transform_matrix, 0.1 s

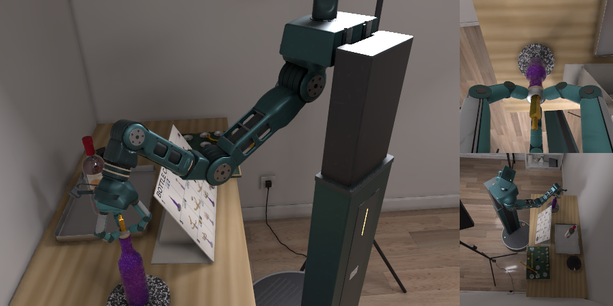R 165 564 264, 0 0 -100, 26 -97 0, 27, tips 0 -23 136, 18 10 136, -19 11 136. Base. Camera -511 856 901, 61 -59 -52, -70 -71 -2
matrix: 0.966 0.260 -0.001 0.165 0.260 -0.966 0.001 0.564 0.000 -0.001 -1.000 0.264; gripper: 0.027; thumb: 0.000 -0.023 0.136; index: 0.018 0.010 0.136; middle: -0.019 0.011 0.136
base: 0.000 0.000 0.000

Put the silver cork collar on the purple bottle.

matrix: 0.966 0.260 0.001 0.166 0.260 -0.966 0.003 0.564 0.001 -0.003 -1.000 0.263; gripper: 0.084; thumb: 0.000 -0.056 0.154; index: 0.051 0.029 0.155; middle: -0.052 0.029 0.155
